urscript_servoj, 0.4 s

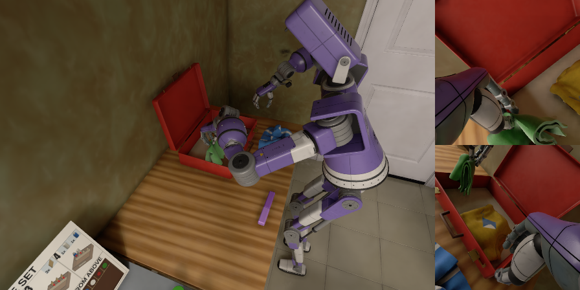R joints 29 94 -30 138 56 -41 37, 361 -264 203, -1 0 -100, 92 40 -1, 37, tips 15 21 124, 21 72 125, 4 73 125, -12 73 121. L joints 82 35 -74 105 37 -76 60, 533 67 180, 0 0 -100, -99 14 0, 2, tips 10 -33 125, 26 -47 125, 4 -52 127, -12 -48 122. Torso joints 484. Base. Camera 148 926 1009, 28 -68 -67, -94 -35 -3
servoj([0.5115, 1.6438, -0.5312, 2.4056, 0.9749, -0.7229, 0.6407]) # right
rq_move(157) # right
set_thumb([0.015, 0.021, 0.124]) # right
set_index([0.021, 0.072, 0.125]) # right
set_middle([0.004, 0.073, 0.125]) # right
set_ring([-0.012, 0.073, 0.121]) # right
servoj([1.4322, 0.6105, -1.2883, 1.8341, 0.6538, -1.3266, 1.0490]) # left
rq_move(249) # left
set_thumb([0.010, -0.033, 0.125]) # left
set_index([0.026, -0.047, 0.125]) # left
set_middle([0.004, -0.052, 0.127]) # left
set_ring([-0.012, -0.048, 0.122]) # left
set_torso([0.484])
set_base([0.000, 0.000, 0.0000])

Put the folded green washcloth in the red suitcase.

servoj([0.5120, 1.6464, -0.5313, 2.4062, 0.9758, -0.7207, 0.6415]) # right
set_index([0.021, 0.073, 0.125]) # right
servoj([1.3684, 0.5910, -1.3243, 1.7783, 0.5612, -1.2636, 1.0933]) # left
rq_move(255) # left
set_thumb([0.018, -0.059, 0.115]) # left
set_index([0.020, -0.036, 0.119]) # left
set_middle([0.005, -0.041, 0.121]) # left
set_ring([-0.012, -0.047, 0.121]) # left
